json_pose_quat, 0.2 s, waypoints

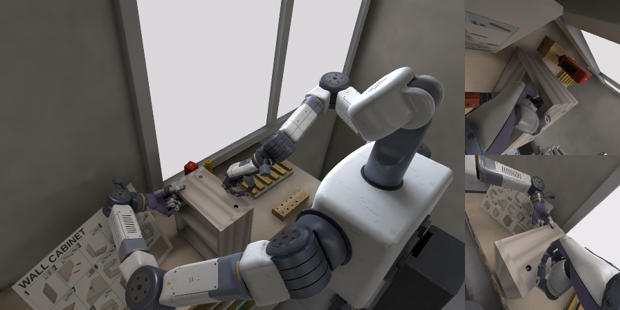R 407 39 290, -8 14 -99, 86 51 0, 3, tips 18 34 106, 19 59 108, 6 45 63, -11 43 56, -22 42 51. L 569 133 249, -27 -94 20, -3 21 98, 11, tips 15 -33 124, 24 -59 126, 7 -58 125, -10 -43 56, -22 -41 51. Base. Camera -71 545 1031, 54 -55 -64, -69 -73 4
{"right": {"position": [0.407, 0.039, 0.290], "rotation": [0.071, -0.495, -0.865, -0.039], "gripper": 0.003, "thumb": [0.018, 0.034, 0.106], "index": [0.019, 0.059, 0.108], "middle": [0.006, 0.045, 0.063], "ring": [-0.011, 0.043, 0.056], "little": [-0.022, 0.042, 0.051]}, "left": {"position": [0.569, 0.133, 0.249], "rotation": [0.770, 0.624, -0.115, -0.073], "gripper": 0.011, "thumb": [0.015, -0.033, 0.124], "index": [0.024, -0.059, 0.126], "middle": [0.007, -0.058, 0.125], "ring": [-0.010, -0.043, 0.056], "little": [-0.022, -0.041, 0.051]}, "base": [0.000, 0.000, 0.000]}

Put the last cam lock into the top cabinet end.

{"right": {"position": [0.394, 0.051, 0.272], "rotation": [0.072, -0.464, -0.882, -0.036], "gripper": 0.000, "thumb": [0.018, 0.037, 0.104], "index": [0.020, 0.054, 0.105], "middle": [0.006, 0.044, 0.063], "ring": [-0.010, 0.043, 0.056], "little": [-0.021, 0.041, 0.052]}, "left": {"position": [0.568, 0.133, 0.243], "rotation": [0.768, 0.625, -0.115, -0.073], "gripper": 0.000, "thumb": [0.016, -0.070, 0.105], "index": [0.021, -0.045, 0.120], "middle": [0.006, -0.050, 0.122], "little": [-0.021, -0.041, 0.051]}}
